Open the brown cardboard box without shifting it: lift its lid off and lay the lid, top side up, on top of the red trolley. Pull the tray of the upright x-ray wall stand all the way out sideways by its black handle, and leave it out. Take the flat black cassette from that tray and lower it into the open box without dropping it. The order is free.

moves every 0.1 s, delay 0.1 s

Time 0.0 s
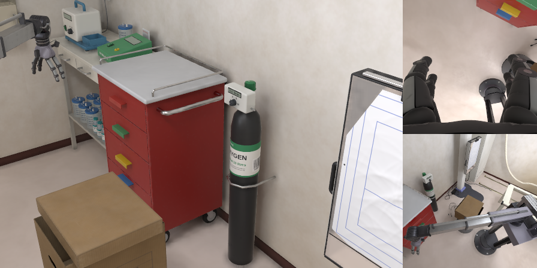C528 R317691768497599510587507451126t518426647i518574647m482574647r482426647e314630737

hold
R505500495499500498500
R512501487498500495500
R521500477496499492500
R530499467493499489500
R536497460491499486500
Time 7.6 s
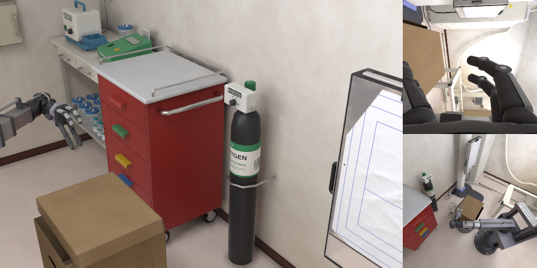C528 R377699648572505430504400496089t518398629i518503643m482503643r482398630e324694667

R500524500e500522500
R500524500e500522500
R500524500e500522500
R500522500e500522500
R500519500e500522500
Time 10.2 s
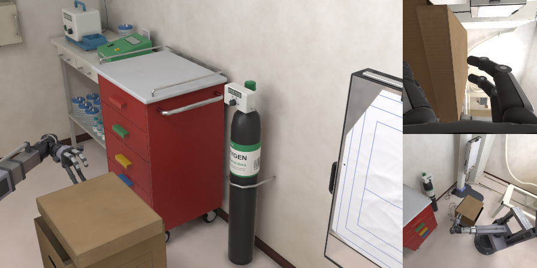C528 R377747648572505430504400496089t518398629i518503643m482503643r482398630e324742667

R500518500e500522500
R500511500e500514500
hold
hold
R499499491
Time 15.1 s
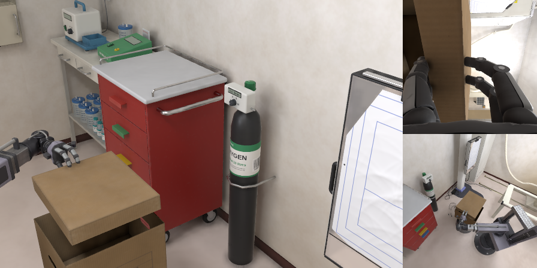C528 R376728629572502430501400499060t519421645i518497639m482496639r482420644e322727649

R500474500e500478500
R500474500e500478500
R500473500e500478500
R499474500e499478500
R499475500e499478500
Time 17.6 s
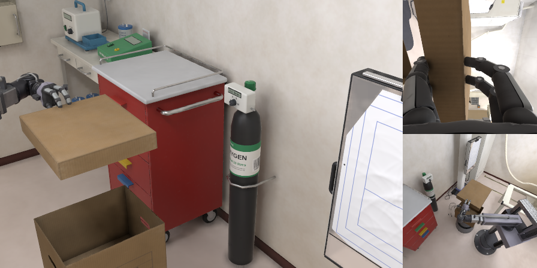C528 R376667629572503431502400498060t519421646i518497639m482496639r482420644e322665649

R500496500e500496500
Re500499500
hold
hold
R502498511499496499500
R504498523499492500500
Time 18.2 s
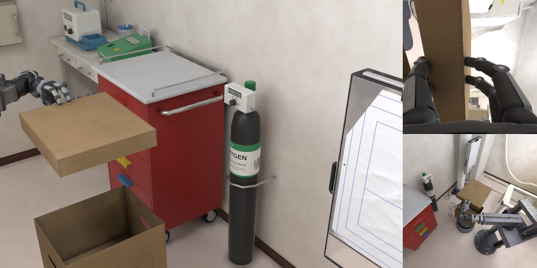C528 R376665630572503431502400498060t519421646i518497639m482496639r482420644e322663649

R506499536499488500500
R507499545500485500500
R506499549500484499500
R505499549499483500500
R505499551499483500500
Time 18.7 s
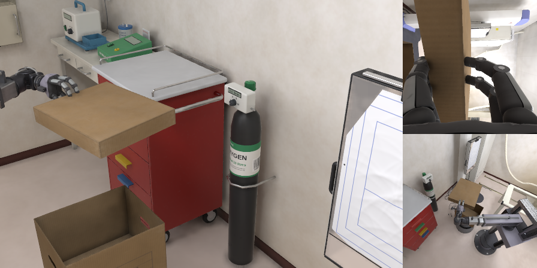C528 R379665652587503451503400498060t519421646i518497639m482496639r482420644e318663658

R505499551500483499500
R504498550500483499500
R504498550499483500500
R504499550499483500500
R504499550500484500500
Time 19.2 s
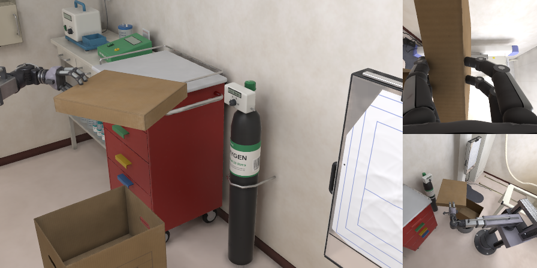C528 R382665681598503480503400500060t519421646i518497639m482496639r482420644e315663668

R503498550500484500500
R504498551500483500500
R504499550500483499500
R504499549499483499500
R504499550499483499500
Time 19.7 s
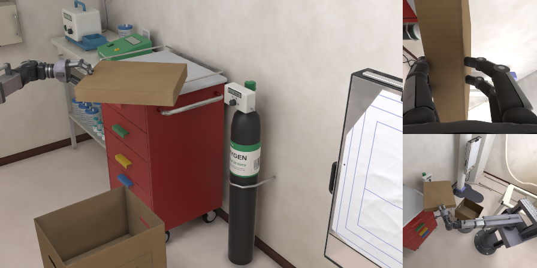C528 R384666709599503510503400500060t519421646i518497639m482496639r482420644e315663678

R505499550500483500500
R505499551500483500500
R504499550500484500500
R504498550500484500500
R504498551499483500500
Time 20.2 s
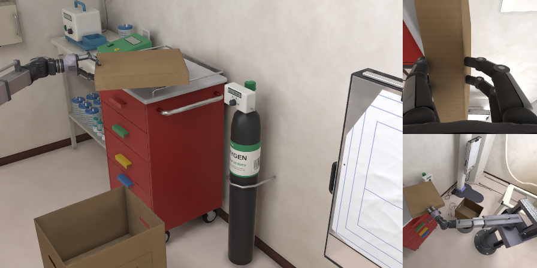C528 R386666737592504539504400502060t519421646i518497639m482496639r482420644e321663688

R504499550500483499500
R504499550500483499500
R504499549500483499500
R503498545500484500500
R502498535500487500500
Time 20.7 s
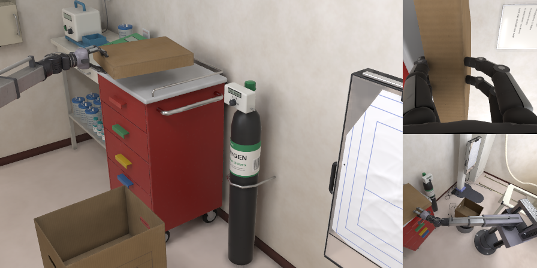C528 R387666765576504565502400503060t519421646i518497639m482496639r482420644e331663700

R502498525500490499500
R501498513
hold
R499498500501500500500
hold
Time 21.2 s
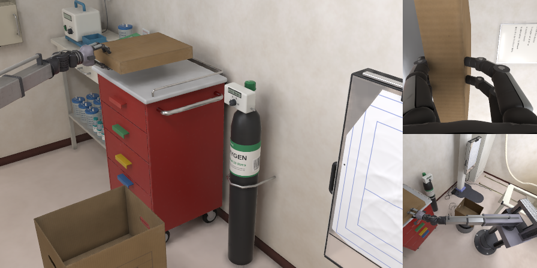C528 R387665775568504573502400504060t519421646i518497639m482496639r482420644e337663706

R500499500
R500499500501500499500
R500503499e500505499
R500511499e500512499
R500519500e501519500
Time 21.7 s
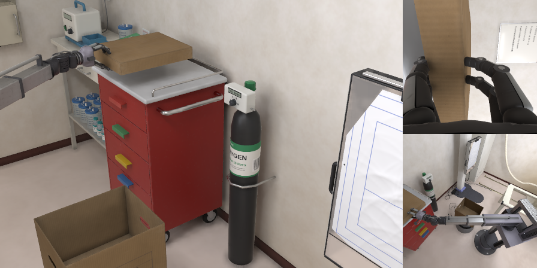C528 R387667774568503574502400503060t519421646i518497639m482496639r482420644e337664706

R500525500e501523500
R500529500e501523500
R500527500e500522500
R500526500e500522500
R500525500e500522500
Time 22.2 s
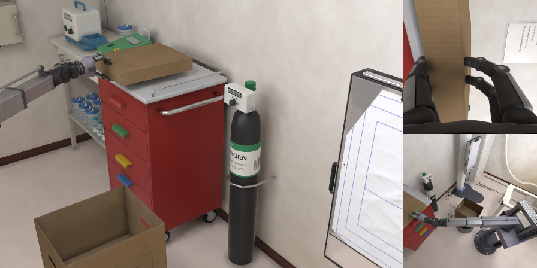C528 R387680775568505574503400504060t519421646i518497639m482496639r482420644e337676706

R500522500e500522500
R500517500e500522500
R500508500
hold
hold
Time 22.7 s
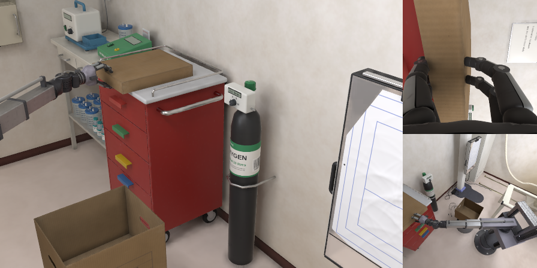C528 R387689775568503574502400503060t519421646i518497639m482496639r482420644e337687706

hold
hold
Rt500490494i500516507m500516507r500491495
Rt500480487r500484490
Rt500476483i500516507m500516507r500484490
R500500500500500500500t500486489i500515504m500515504r500485489
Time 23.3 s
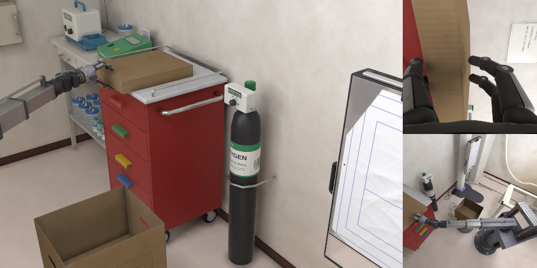C528 R387688775568503574502400503085t519408638i518508645m482508644r482410638e337686706

Rt500498498i500512502m500512502r500497498
Rt500504503i500508500r500503502
Rr500506504
Rt500503502i500501499m500501499
Rt500502502
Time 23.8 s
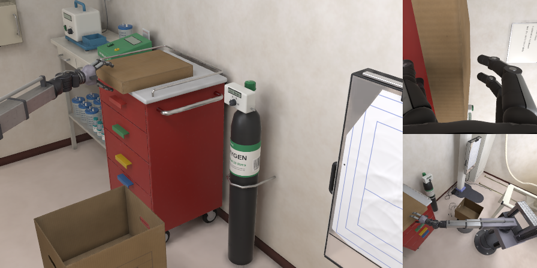C528 R387688775568503574502400503102t519403634i518521647m482522647r482407636e337686706

Rt500502502r500501501
hold
hold
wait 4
R491500494500503500500
R482498488501506499500
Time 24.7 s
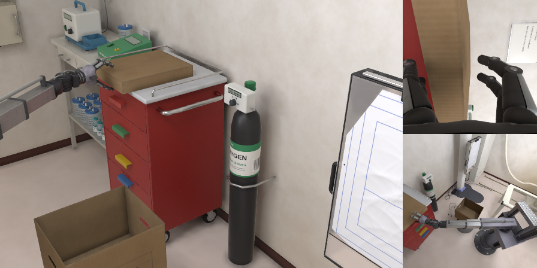C528 R387688774568503573502400503100t519405635i518521646m482521646r482408637e337686706

R480491488503507497500
R485484491505508494500
R489480495506508492500
R492479497507508492500
R498481501506506493500
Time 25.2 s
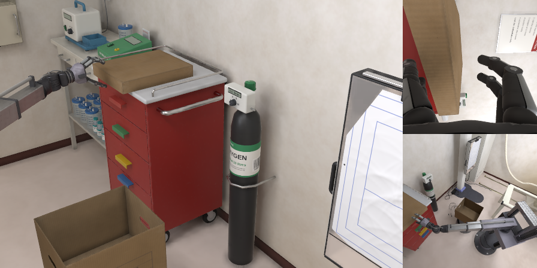C528 R379681769577492563493400495100t519405635i518521646m482521646r482408637e325686706

R505486506505504495500
R513492510503503497500
R517497513
R520499514
R520500514
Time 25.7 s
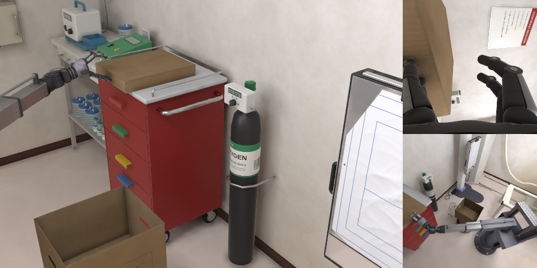C528 R384676773580483558487401490100t519405635i518521646m482521646r482407637e327686713

R520500514
R520500514
R519500514
R516500512
R510500507
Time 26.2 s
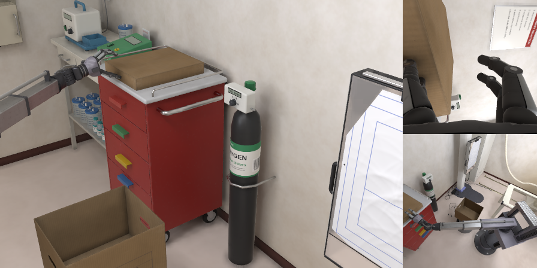C528 R395676781580483558486401490100t519405635i518521646m482521646r482407637e337686721

hold
Rr500500499
Rr500501500
Rr500499500
Rr500499500
R495500495t500527511i500503500m500503500r500524510
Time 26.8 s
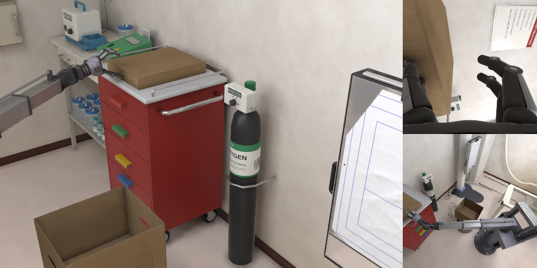C528 R396676782580483558486401490100t519405635i518521646m482521646r482407636e339686723

R487500488t500532511r500531510
R478500476t500528508i500502500r500527507
R472500464t500517501r500516501
R477500451498501499500t500514500r500513500
R492502443495504498500t500516500r500513500
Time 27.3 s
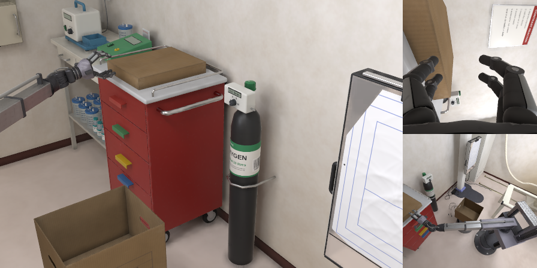C528 R386676769580483558486401490067t519441647i518524647m482524646r482440646e331686713

R509505441493507499500t500517500r500513500
R520507443492508499500t500515500r500513500
R527510443491508500500t500512500r500513500
R530513444490508502500t500512500r500513500
R531517446489508504500t500512500r500512500
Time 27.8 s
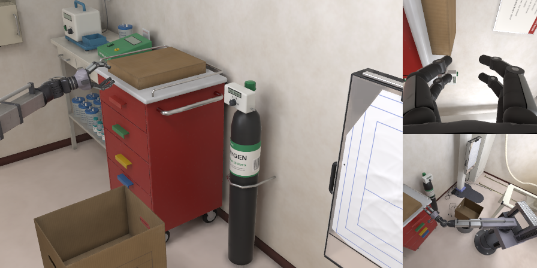C528 R395680738586489550484401506044t519464647i518524647m482524646r482459646e331686687

R531520447488508505500t500511500r500512500
R531523448487509506500t500505500r500512500
R531526451486509508500t500502499i500496499m500496499r500503500
R532529454486508510500t500508497i500487496m500487496r500510497
R533530456486507511500t500501500i500501500m500500501r500503500
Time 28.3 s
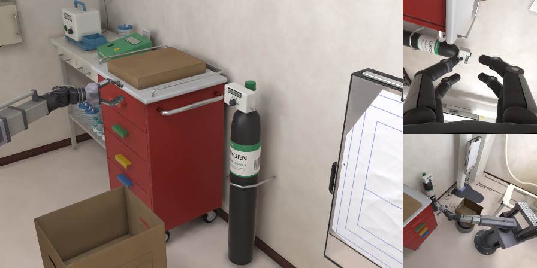C528 R412692710593509536498405531031t519475646i518522646m482522646r482473646e342686667

R535531458486506512500t500503499i500497499m500497499r500506499
R538532460486506513500t500497502i500507502m500507502r500499502
R540531461487506513500
R540530463487506513500
R542529461487505514500
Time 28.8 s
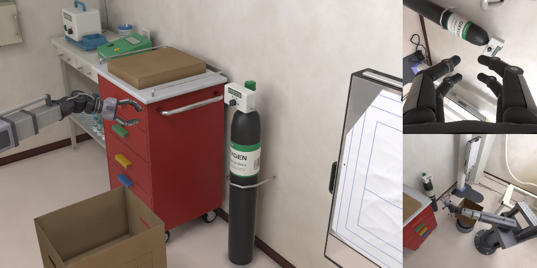C528 R432709688591537521521417552030t519477647i518522646m482522646r482477647e359686656

R544527461487505513500
R545523460488505512500
R545519460489504511500i500501500
R546514459490504508500
R546509459490503505500
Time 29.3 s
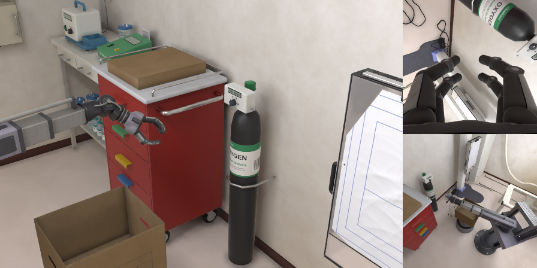C528 R456722666581558503542438566031t519476647i518524646m482523646r482476647e385686648

R547504459490503502500
R548498457489504500500
R547493458489504497500
R545487459489504494500
R545482460488504492500
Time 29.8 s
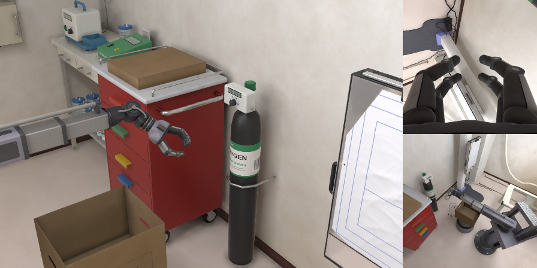C528 R481722643581558487547451574032t519476647i518524646m482523646r482476647e409686638

R545479460487504491500
R544477461487504490500
R543474461486505489500
R543472462486505489500
R543472461486505490500
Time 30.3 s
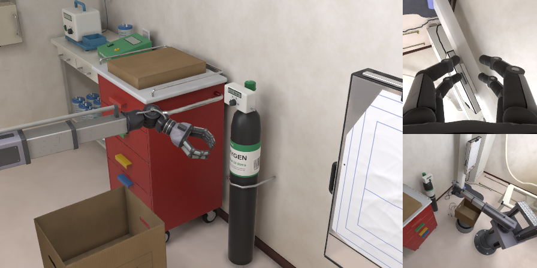C528 R505710621587538468546462580032t519476647i518524646m482523646r482476647e428686629

R543473461486506491500
R543474462486506492500
R544476461486506494500
R545478460486507495500
R546480460487507496500
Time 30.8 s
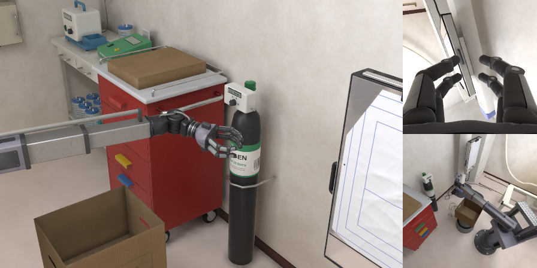C528 R529696599587515452550477584032t519476647i518524646m482523646r482476647e450686620

R547483459488507498500
R546487458490507499500
R547490458491506500500
R547493459492506502500
R547496459493506503500
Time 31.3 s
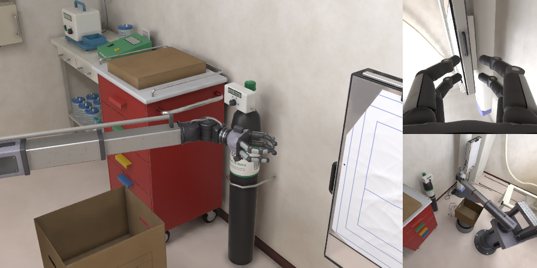C528 R555688577580503440560492580032t519476647i518524646m482523646r482476647e479686608

R546498459495505503500
R543499462497503502500
R536500469
R527500477
R515500487500500500500
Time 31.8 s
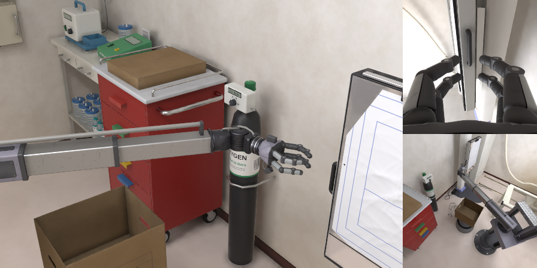C528 R577687557576502435565500576032t519476647i518524646m482523646r482476647e504686593

R507500493
R501500499
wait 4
R500500501
hold
hold
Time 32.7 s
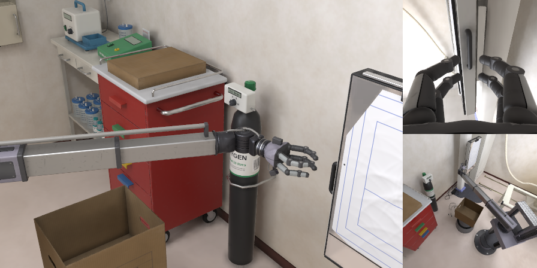C528 R580687555576502435565500576032t519476647i518524646m482523646r482476647e508686590

hold
R508501493
R516502486500500501500
R522503481501500501500
R523503480501500501500
R520503482
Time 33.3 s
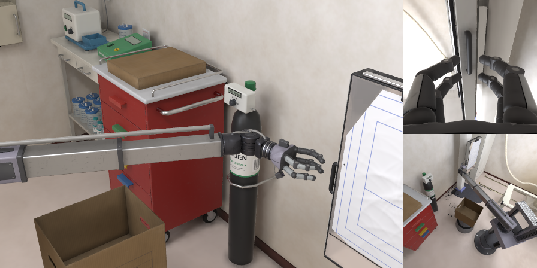C528 R585688550576503435565500576032t519476647i518524646m482523646r482476647e514686586

R515502486501500501500
R511501491
R509501492
R505501495
hold
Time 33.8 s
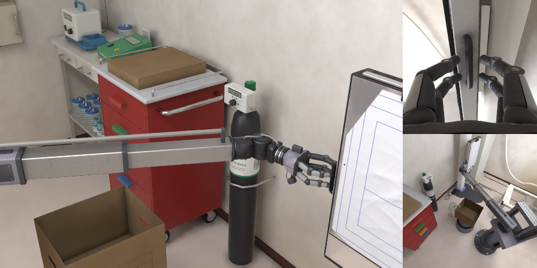C528 R593689543576504435565500576032t519476647i518524646m482523646r482476647e522686580

hold
R500500500
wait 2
Rt500506500i500495500m500496500r500505500
hold
Rt500506500m500495500r500505500
Rt500506500i500495500m500495500r500505500
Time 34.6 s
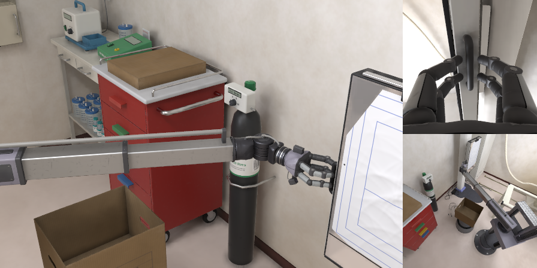C528 R594689543576504435565500576023t519481647i518520646m482520646r482480647e522686579

Rt500506500i500495500m500495500r500505500
Rt500506500m500495500r500505500
Rt500503500i500495500m500495500r500506500
Rt500500499i500495500m500495500r500506500
Ri500495500m500501500r500506500
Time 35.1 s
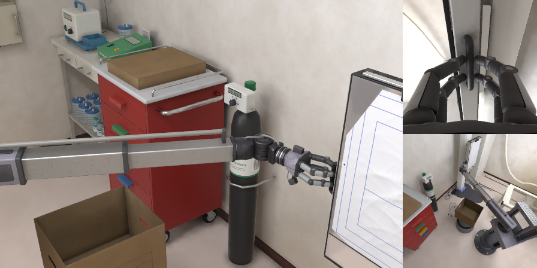C528 R594689543576504435565500576012t519487647i518515647m482514647r482487647e522686579

Rt500509497i500492497m500491497r500509496
Rt500521490i500476487m500475487r500526485
Rt500530483i500463475m500462475r500539473
Rt500531481i500460472m500459472r500540471
Rt500530482m500460473r500539472
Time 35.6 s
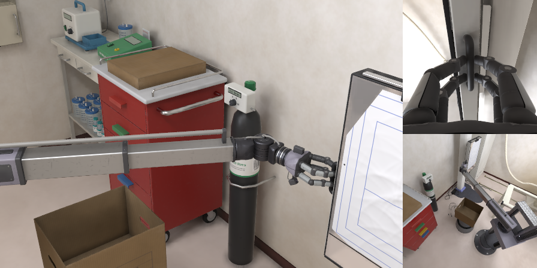C528 R594689542576505435565500576007t519489646i518512646m482512646r482489646e522686579

Ri500461473
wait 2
R492500512
R484500524
R473500539500500500500
R467500548
R464500553
